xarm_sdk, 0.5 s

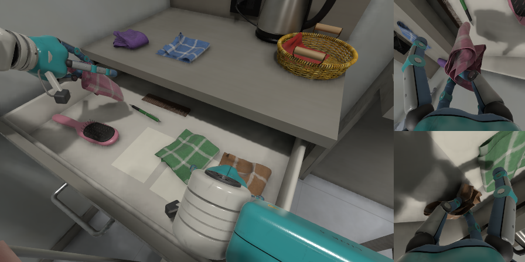R 332 84 30, 57 10 -82, 82 4 57, 0, tips 0 -3 125, 77 0 121, 0 11 127, -77 0 121. L 353 479 176, 76 17 -63, -61 -13 -78, 0, tips 0 2 124, 75 0 122, 0 -10 128, -83 0 119. Base. Head 31 49. Camera 143 41 411, 56 34 -75, 52 -85 0
right.set_servo_cartesian([331.7, 84.2, 30.4, 144.9, -3.1, 95.0])
right.set_gripper_position(0)
right.move_thumb(0.0, -2.7, 124.7)
right.move_index(77.0, 0.0, 121.0)
right.move_middle(0.0, 10.7, 126.5)
right.move_ring(-77.2, 0.0, 120.9)
left.set_servo_cartesian([353.4, 479.4, 176.4, -128.8, 0.4, -77.6])
left.set_gripper_position(0)
left.move_thumb(0.0, 1.8, 123.9)
left.move_index(75.5, 0.0, 121.7)
left.move_middle(0.0, -9.7, 127.6)
left.move_ring(-82.9, 0.0, 118.9)
base.move(0.0, 0.0, 0.0)
head.move(31.4, 48.6)

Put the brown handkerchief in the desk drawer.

right.set_servo_cartesian([330.7, 84.6, 29.2, 145.2, -3.6, 94.5])
right.move_thumb(0.0, -7.2, 122.7)
right.move_index(87.7, 0.0, 115.0)
right.move_middle(0.0, 7.2, 121.5)
right.move_ring(-88.8, 0.0, 114.3)
left.set_servo_cartesian([353.4, 479.4, 176.4, -128.7, 0.4, -77.4])
left.move_thumb(0.0, -14.5, 113.0)
left.move_index(75.8, 0.0, 121.9)
left.move_middle(0.0, 20.2, 108.1)
left.move_ring(-85.3, 0.0, 116.9)
base.move(0.1, 0.0, 0.0)
head.move(31.3, 48.5)
